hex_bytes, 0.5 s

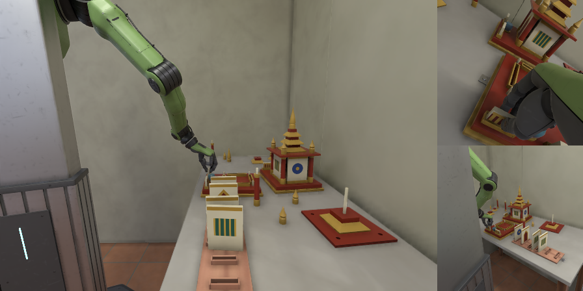R -57 288 898, 7 100 4, 99 -7 -9, 4, tips 14 39 124, 24 57 126, 6 58 125, -10 37 63. Base. Camera 354, -1 19 98, 100 3 0

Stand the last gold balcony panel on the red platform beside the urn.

8038037967EB7F57C6BDF80974F8038038907EC8028807FA800813829800800800
